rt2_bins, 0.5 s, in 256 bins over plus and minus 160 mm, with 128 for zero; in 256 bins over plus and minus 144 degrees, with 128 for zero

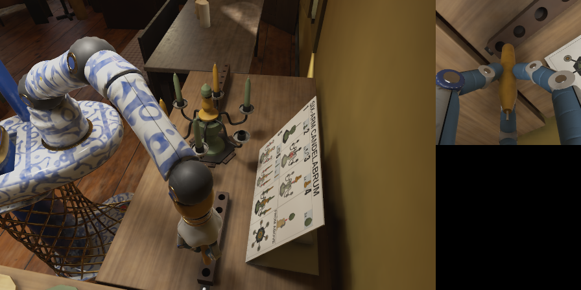R 321 -539 914, 0 0 -100, 97 -24 0, 13, tips 0 -15 146, 12 7 146, -13 7 146. Base. Camera 265 -824 1551, 25 64 -72, 91 -41 -5

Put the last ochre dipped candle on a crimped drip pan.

0 188 196 170 128 128 128 254 128 128 128 128 128 128 128 128 128 128 128 128
